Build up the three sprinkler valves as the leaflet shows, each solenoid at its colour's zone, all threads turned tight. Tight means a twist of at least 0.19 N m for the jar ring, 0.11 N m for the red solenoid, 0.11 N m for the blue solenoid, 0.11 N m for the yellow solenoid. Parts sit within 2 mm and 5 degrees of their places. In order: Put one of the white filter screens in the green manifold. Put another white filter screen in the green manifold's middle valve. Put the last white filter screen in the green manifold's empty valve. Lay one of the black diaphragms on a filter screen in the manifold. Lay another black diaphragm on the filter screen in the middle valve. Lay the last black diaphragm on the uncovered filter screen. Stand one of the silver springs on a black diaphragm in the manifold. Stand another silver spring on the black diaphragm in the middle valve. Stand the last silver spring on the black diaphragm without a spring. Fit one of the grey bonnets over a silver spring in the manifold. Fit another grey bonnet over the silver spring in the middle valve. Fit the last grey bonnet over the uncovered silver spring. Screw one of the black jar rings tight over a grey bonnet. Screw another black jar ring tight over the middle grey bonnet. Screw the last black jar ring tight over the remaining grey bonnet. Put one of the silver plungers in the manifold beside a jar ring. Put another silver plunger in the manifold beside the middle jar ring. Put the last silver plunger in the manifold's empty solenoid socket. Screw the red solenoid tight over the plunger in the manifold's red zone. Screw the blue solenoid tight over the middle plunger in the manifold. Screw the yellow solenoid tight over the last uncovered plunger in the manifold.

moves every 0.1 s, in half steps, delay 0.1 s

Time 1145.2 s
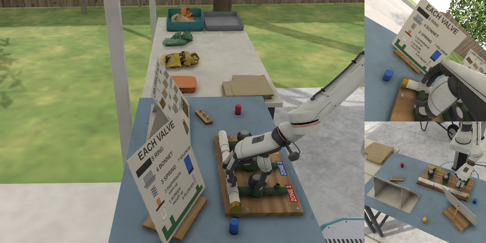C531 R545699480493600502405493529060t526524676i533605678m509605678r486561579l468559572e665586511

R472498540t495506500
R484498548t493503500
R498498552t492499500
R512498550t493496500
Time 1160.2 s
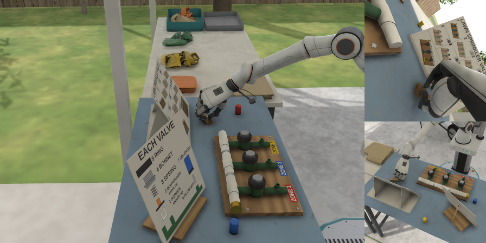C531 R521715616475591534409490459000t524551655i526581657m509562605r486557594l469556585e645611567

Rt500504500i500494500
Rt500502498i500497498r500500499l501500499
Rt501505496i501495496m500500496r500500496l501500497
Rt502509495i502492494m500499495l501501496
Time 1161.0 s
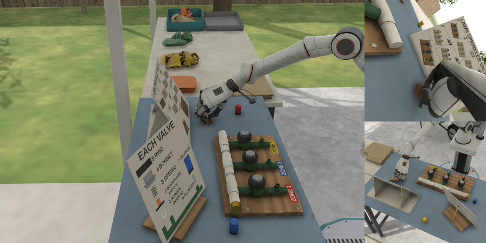C531 R521715616475591534409490459000t525554654i527577656m509562598r486557588l470557579e645611567

Rm500500496r500501496l500501497
R501490498m500500496r500501496l500501497
R503482499
R503470499m500501496r499501497l500501497
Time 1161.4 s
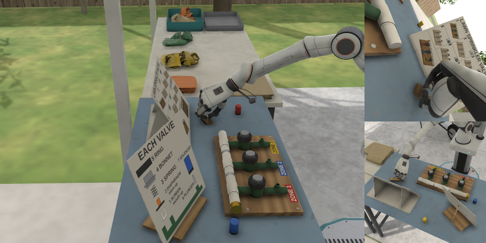C531 R521714616475591534409490459000t524554654i527577657m509562593r486558583l469558575e645611567

R504462497
R504440495500504500500m500502498r500502498l500501498
R509416491500506500500
R516404481501512498500m500501499r500502499
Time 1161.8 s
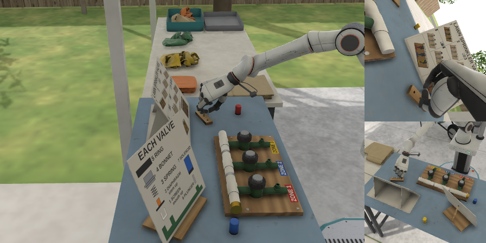C531 R522704616475591534409490460000t524554654i527577657m509563590r486559581l469559573e648607565

R524412472502518496500
R527432466501522494500
R529452467501524494500
R529468467501524494500
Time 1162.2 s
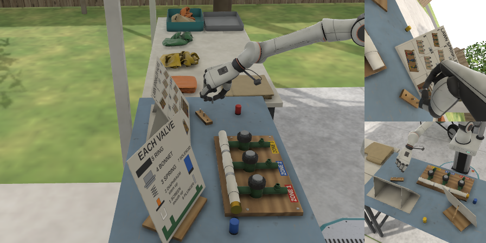C531 R527687610482591537404492473000t524554654i527577657m509564589r486560580l469559573e655596557

R528476469503522495500
R525482470503520495500
R525486470500520496500
R525488470500520496500
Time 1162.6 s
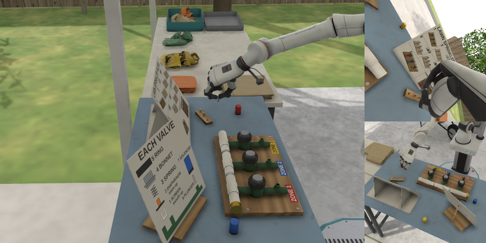C531 R532683604490591540401494489000t524554654i527577657m509564589r486560580l469559573e661589550

R526488468501522494500
R531490466501524494500
R536490462501528494500
R543490452502536492500
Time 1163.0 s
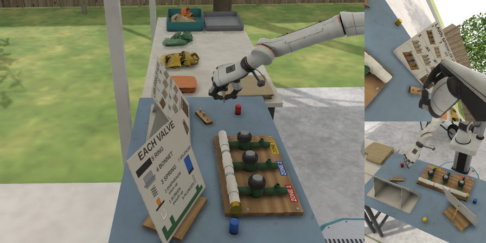C531 R539681597499592540400497506000t524554654i527577657m509564589r486560580l469559573e664586545

R549490443500542491500
R554490437500546491500
R559492435499550488500
R561494436497552488500
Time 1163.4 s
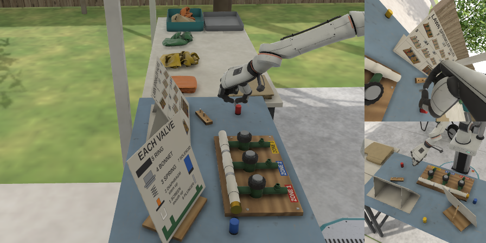C531 R550679584515592536407501536000t524554654i527577657m509564589r486560580l469559573e668583538

R561496436496550489500
R561500436496550489500
R564508435494550489500
R559522441494548489500
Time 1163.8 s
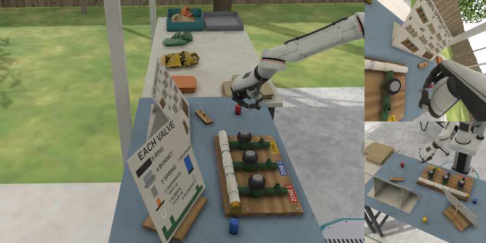C531 R564678570531592524427507568000t524554654i527577657m509564589r486560580l469559573e669582532

R551536449494542490500
R538556461494532493500
R531572472496522494500
R521574483496512494500
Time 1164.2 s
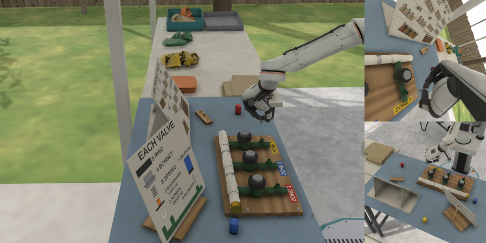C531 R573688560539592511449512585000t524554654i527577657m509564589r486560580l469559573e666583529

R511564492497506496500
R505548498
R504532500
R504514500
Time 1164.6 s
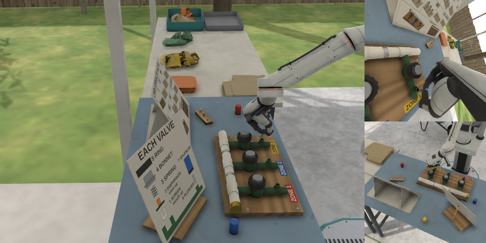C531 R575700558541591508452514587000t524554654i527577657m509564589r486560580l469559573e660587529

R502504501
hold
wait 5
R501500503
hold
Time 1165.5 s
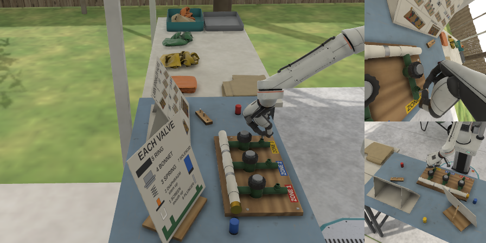C531 R575702558541591508452514587000t524554654i527577657m509564589r486560580l469559573e660587529

Rt502508497i501491495r499501499
hold
R504498500
R504500500503500504500
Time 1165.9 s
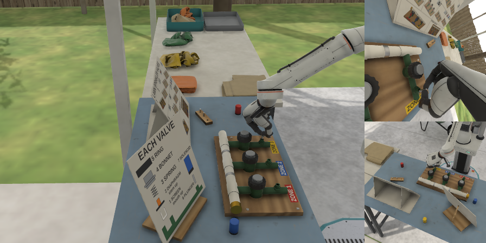C531 R575702558541591508452514587000t525554654i526577656m509564589r485561580l469559572e659587529

R502502501505500504500
R501504503
R500506504
R502506505
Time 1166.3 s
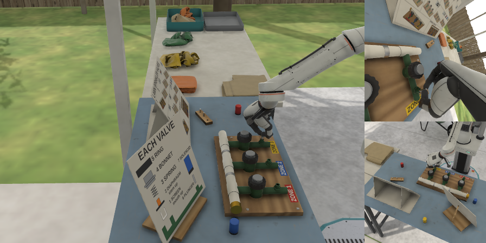C531 R575703558539592510452511587000t525554654i526577656m509564589r485561580l469559572e660587528

R500504504
hold
R502500501
hold
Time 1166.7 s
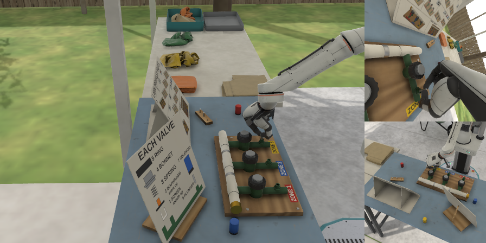C531 R575704559539591509452512587000t525553654i526577656m509564589r485561580l469559572e659588529

hold
R504498497510500507500
R505498494521500512500
R506500492525500512500
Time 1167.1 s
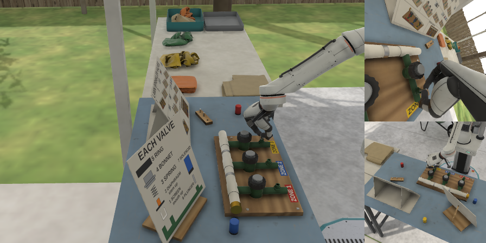C531 R575704559536592514452506587000t525553654i526577656m509564589r485561580l469560572e659587528

R505504494524500511500
R504508495518500509500
R504510495513500506500
R504508497507500503500
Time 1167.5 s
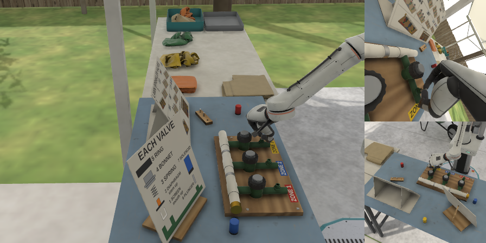C531 R575705558529592528452489587000t525553654i526577656m509564589r485561580l469559572e660587524

hold
R502498501
hold
Rt501507497i501494496
Rt500502499i500498499
